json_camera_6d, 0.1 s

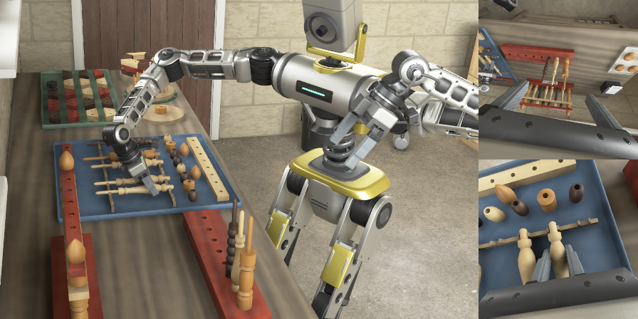R -255 86 1870, 42 75 51, 28 43 -86, 28. L 215 -21 1298, -58 76 29, 11 43 -90, 110. Base. Camera 918, 6 -90 -43
{"right": {"position": [-0.255, 0.086, 1.870], "rotation": [0.861, -0.509, 0.030, 0.281, 0.426, -0.860], "gripper": 0.028}, "left": {"position": [0.215, -0.021, 1.298], "rotation": [0.809, 0.485, 0.333, 0.112, 0.429, -0.896], "gripper": 0.110}, "base": [0.000, 0.000, 0.000]}

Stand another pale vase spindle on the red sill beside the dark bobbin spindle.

{"right": {"position": [-0.255, 0.081, 1.867], "rotation": [0.860, -0.509, 0.029, 0.281, 0.426, -0.860], "gripper": 0.001}, "left": {"position": [0.215, -0.021, 1.298], "rotation": [0.809, 0.485, 0.333, 0.112, 0.429, -0.896], "gripper": 0.110}, "base": [0.000, 0.000, 0.000]}
